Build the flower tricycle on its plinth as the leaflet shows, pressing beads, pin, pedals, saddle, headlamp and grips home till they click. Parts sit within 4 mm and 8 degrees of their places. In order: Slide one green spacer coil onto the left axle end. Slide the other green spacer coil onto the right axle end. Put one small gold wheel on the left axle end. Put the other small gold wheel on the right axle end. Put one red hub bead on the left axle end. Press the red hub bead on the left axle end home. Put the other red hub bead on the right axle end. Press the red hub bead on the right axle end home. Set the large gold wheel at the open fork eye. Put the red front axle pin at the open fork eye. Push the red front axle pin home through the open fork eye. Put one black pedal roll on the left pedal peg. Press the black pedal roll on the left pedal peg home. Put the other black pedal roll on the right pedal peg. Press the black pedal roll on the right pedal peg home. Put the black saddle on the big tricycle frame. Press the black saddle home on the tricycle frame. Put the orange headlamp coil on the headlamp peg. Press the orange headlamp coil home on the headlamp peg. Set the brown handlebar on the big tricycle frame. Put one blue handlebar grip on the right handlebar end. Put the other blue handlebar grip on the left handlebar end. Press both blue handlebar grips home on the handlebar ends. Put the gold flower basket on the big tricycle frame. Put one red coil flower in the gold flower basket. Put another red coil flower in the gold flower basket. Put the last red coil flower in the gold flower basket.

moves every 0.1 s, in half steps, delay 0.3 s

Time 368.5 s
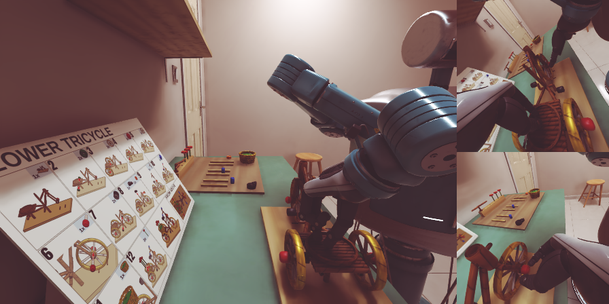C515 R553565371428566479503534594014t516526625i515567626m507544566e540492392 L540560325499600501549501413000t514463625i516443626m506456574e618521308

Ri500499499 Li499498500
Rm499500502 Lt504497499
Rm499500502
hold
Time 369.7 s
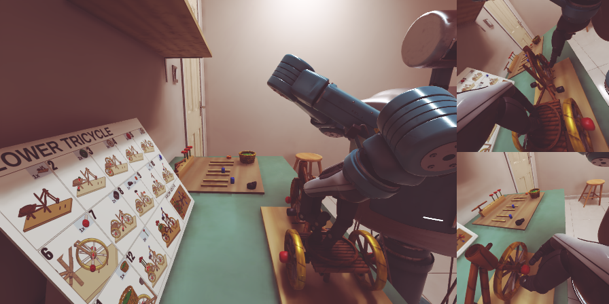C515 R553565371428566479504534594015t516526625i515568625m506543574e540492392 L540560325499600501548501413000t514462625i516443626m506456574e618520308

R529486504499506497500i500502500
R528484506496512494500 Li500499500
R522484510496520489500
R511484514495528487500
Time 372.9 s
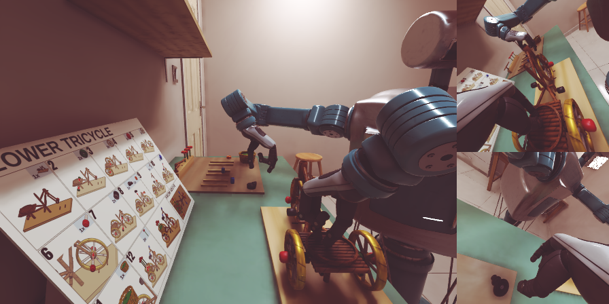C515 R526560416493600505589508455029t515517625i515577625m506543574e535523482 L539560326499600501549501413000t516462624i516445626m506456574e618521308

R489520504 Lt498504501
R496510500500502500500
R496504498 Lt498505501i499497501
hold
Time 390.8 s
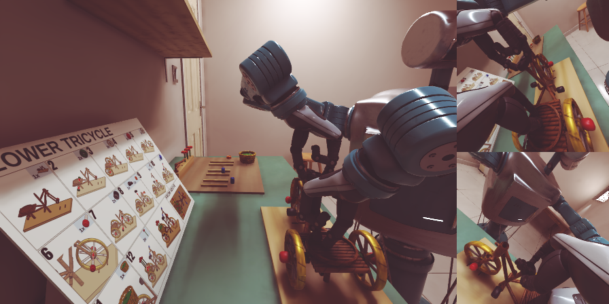C515 R543540348500600500600500495014t516527624i515568625m507543565e525501414 L540560326499600501549501413000t515462624i516443625m506456574e618521308

Rt500499500i500501500
Rt500499500i500501500
Rt500498500i500501500
Rt500498500i500502500
R497504497t500495500i500504500m500500502
Rm500500505 Lt500504501
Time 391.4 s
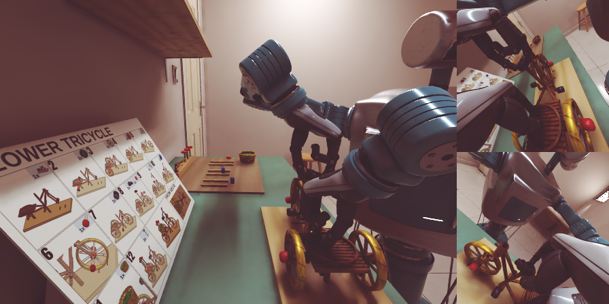C515 R543539348500600500600500495018t515524624i515570625m507543565e525501414 L540560326499600501549501413000t515462624i516443625m506456574e618521308

Rm500500506
Rm500500506 Li499497501
R496502498
R496496498m500500503
R496488498
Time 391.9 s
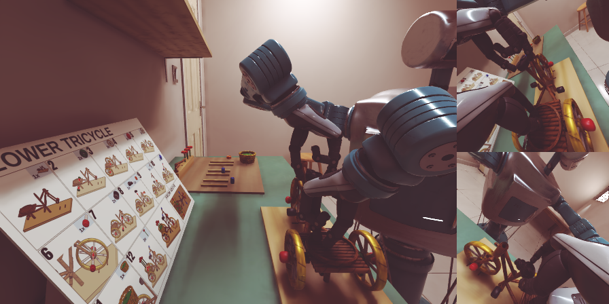C515 R543539348500600500600500495023t515520624i515574625m507543569e525501414 L540560326499600501549501413000t515463624i516443625m506456574e618521308

R495478502e505484504
R489470510498504499500e502482514
R477472527493508497500e493492545
R462484549488514492500e481508575
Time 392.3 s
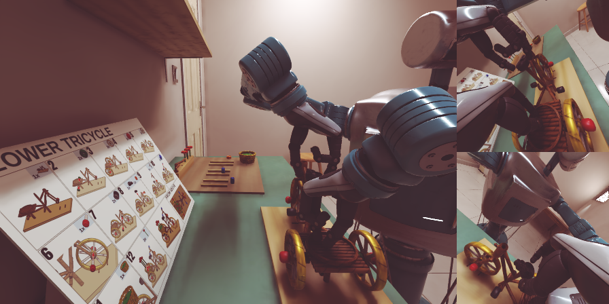C515 R542538348500600500600500495024t515520624i515574625m507543574e525500414 L540560326499600501549501413000t515463624i516444626m506456574e618521308

R449498569482518492500e478520606
R439508584480522491500e481532623
R436516592482524492500e491540626
R435520594483524494500e502540620
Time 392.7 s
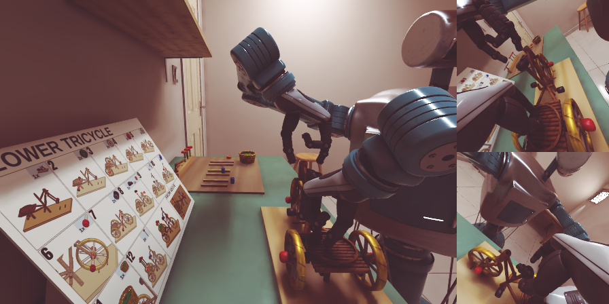C515 R537532356503600493599496487024t515520624i515574625m507543574e523500429 L540560326499600501549501413000t515463624i516444626m506456574e618521308

R437522594485522495500
R442524594485522495500
R443526595486522498500
R445528596487522500500
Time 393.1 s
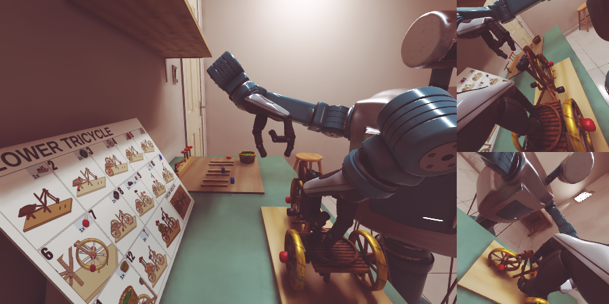C515 R526535373505598480596490473024t515520624i515574625m507543574e522506449 L540560326499600501549501413000t515463624i516444626m506456574e618521308

R448530595488522501500
R450530596490522502500
R455532598492522503500
R459532600492522503500 Lt500503501
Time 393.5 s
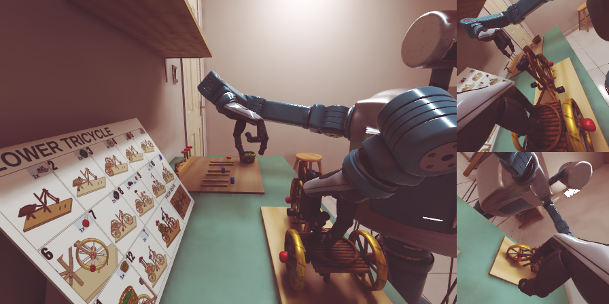C515 R515539393502595468590484460024t515520624i515574625m507543574e527516470 L540560326499600501549501413000t515463624i516444626m506456574e618521308

R463532600492522503500
R468532600494522504500e548536548 Le501518498
R473532602496522505500e549540542
R476532601495522506500
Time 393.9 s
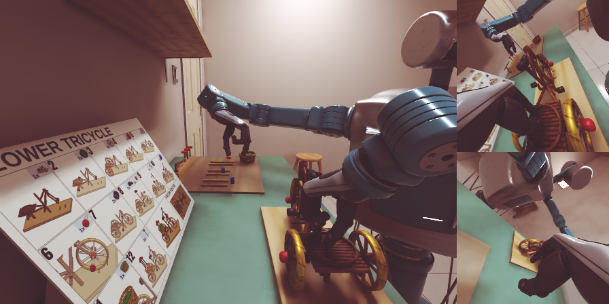C515 R505545414494592461583482447024t515520624i515574625m507543574e537524485 L540560326499600501549501413000t515463624i516444626m506456574e618521308

R481532604497522507500
R487530606497522507500
R491528606499524506500
R494526605501524507500
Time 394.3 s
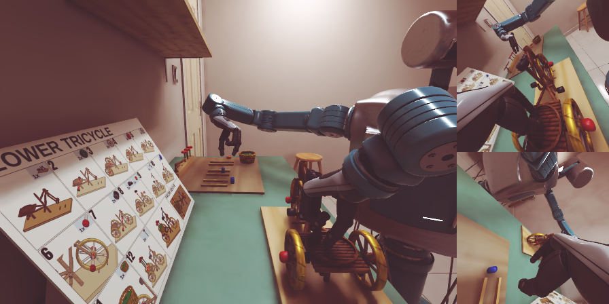C515 R500552436484589458574482435024t515520624i515574625m507543574e548532494 L540560326499600501548501413000t515463624i516444626m506456574e618521308

R498522605500524509500
R500522606502524510500
R502518606503524508500e544500520
R506516606505524509500e542488519 Lt501502501
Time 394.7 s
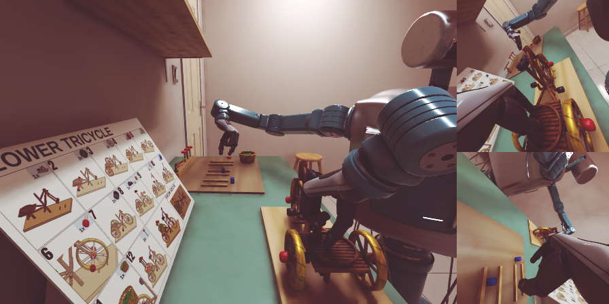C515 R498557459472587460563485424024t515520624i515574625m507543574e559537500 L540560326499600501548501413000t515463624i516444626m506456574e618521308

R508512607507524510500e540482518
R509510605507524510500e535484514
R510510603507524510500e530488511 Le501508498
R512512598508522510500
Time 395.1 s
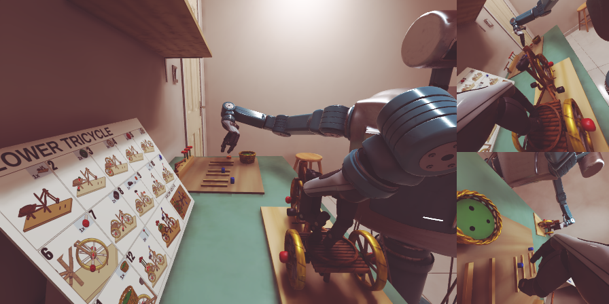C515 R498561482460585466549489414024t515520624i515574625m507543574e568537505 L540560326499600501548501413000t515463624i516444626m506456574e618521308

R511516582507518508500 Lt501503500
R507520562506516505500
R501522536
R500518515504504502500
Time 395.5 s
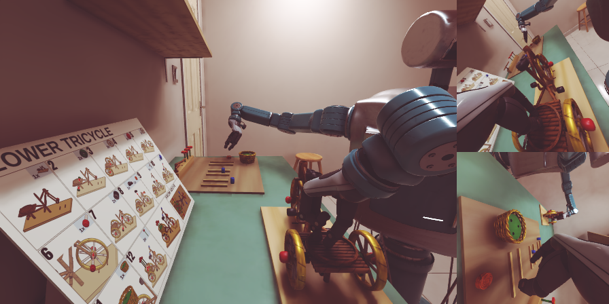C515 R501562505448583478534496406024t515520624i515574625m507543574e574535507 L540560326499600501548501413000t515462625i516444626m506456574e618520308

R498510504 Li499495501
R498504499
Lt500501501
hold
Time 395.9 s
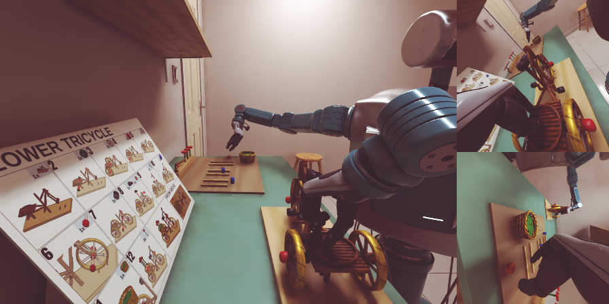C515 R502566515445582484528500404024t515520624i515574625m507543574e576535507 L539560326499600501549502413000t515464624i516444625m506456574e618520308

hold
Lt500501501
hold
hold
Lt501502501
hold
hold
Li500497501
R496500498
Lt501503501i500498501
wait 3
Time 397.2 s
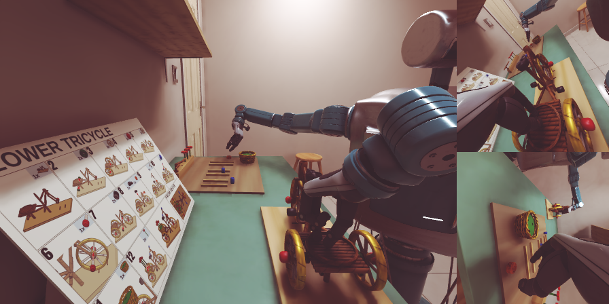C515 R502567515445582485527500404024t515520624i515574625m507543574e576535507 L540560326499600501549501413000t515462624i516443626m506456574e618520308

R498508499t500503500i501497500
R496516498t500507499i501493499m500500498 Li499498501
R497530497t500502500i501498500m499500500 Lt500503501
R497538497t500498500i500502500 Lt500503500
R496538498
R496532498499502497500
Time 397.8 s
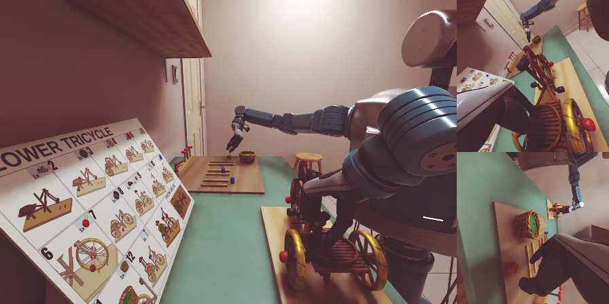C515 R502569515445582485527500404018t515524624i515570625m507543573e576536507 L540560326499600501549501413000t515462625i516444626m506456574e618520308

R499522497
R499514497 Li499495500
hold
hold
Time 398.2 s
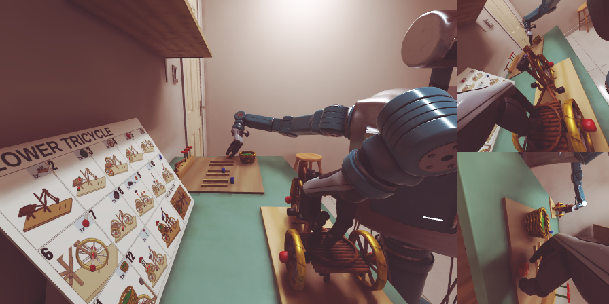C515 R502576515445582484527500404023t515521624i515573625m506543574e576539507 L539560326499600501549502413000t515464624i516445626m506456574e618520308

hold
Li499497501
hold
Rt500504500i500496500 Lt500502501
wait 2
Rt500503500i500496500 Lt500501501
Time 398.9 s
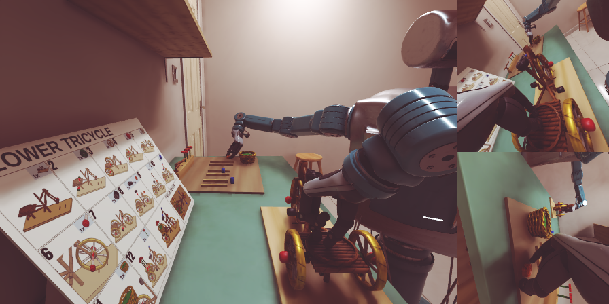C515 R502577515445582484527500404023t515521624i515574625m506543574e576540507 L540560326499600501549501413000t515463624i516443625m506456574e618520308

Rt500503500i500496500
Ri500496500
Rt499503500i499496500 Li499498502
Rt499503500i499496500
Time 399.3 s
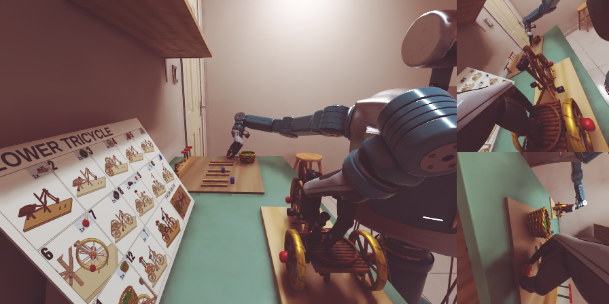C515 R502577514445582484527500404016t516525624i516569625m506543574e576540507 L540560326499600501549501413000t515462624i516443625m506456574e618520308

Rt500503500i500496500
Rt500503500i500495500
Rt500502500i500497499
Rt501507498i501492497m500500498
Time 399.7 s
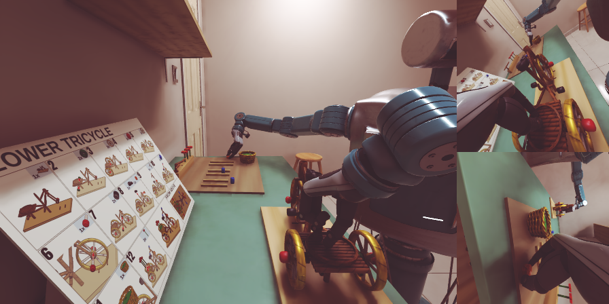C515 R502577515445582484527500404011t515528624i515565626m506543574e576540507 L540560326499600501549501413000t515463625i516445626m506456574e618520308

Rt501512497i502488496m501500497 Li499495500
hold
R498498499t501513497i502488497m500500497
R498492499m500500497
R497482497m500500497
